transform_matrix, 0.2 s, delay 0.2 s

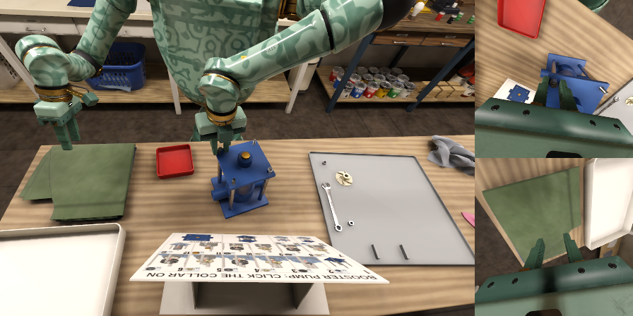R 445 -315 172, 34 -2 -94, 91 25 33, 38. L 406 87 194, 0 0 -100, -46 89 0, 21. Base. Camera 770 148 660, -59 -2 -81, -14 99 8
right matrix: -0.224 0.913 0.341 0.445 0.969 0.246 -0.023 -0.315 -0.105 0.325 -0.940 0.172; gripper: 0.038
left matrix: -0.888 -0.459 -0.005 0.406 -0.459 0.888 0.003 0.087 0.003 0.005 -1.000 0.194; gripper: 0.021
base: 0.000 0.000 0.000

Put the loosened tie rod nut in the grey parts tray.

right matrix: -0.223 0.913 0.341 0.445 0.969 0.246 -0.023 -0.315 -0.105 0.326 -0.940 0.172
left matrix: -0.918 0.396 -0.010 0.407 0.396 0.918 0.007 0.088 0.012 0.003 -1.000 0.193
